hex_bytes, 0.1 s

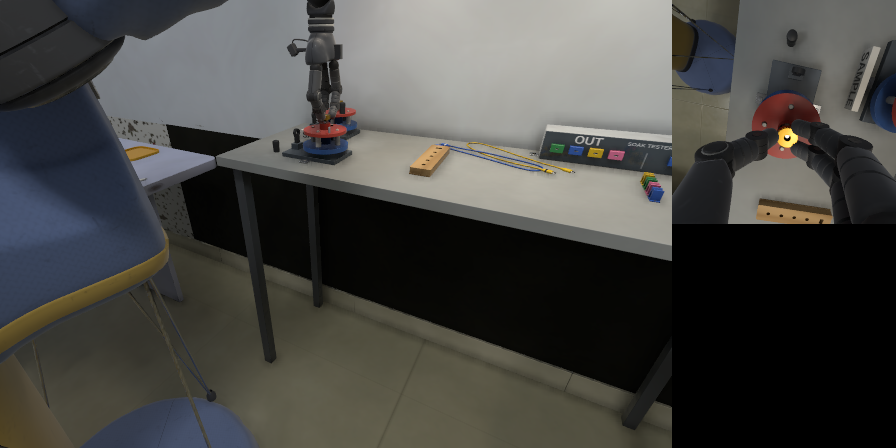R -34 183 916, 0 100 0, 36 0 93, 15, tips 0 -18 176, 15 18 177, -15 20 178. Base. Camera 1152, -1 48 87, 100 2 0

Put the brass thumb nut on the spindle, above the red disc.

8017FF8087FE8027E4E0D8007EC803800811803800811802800800800
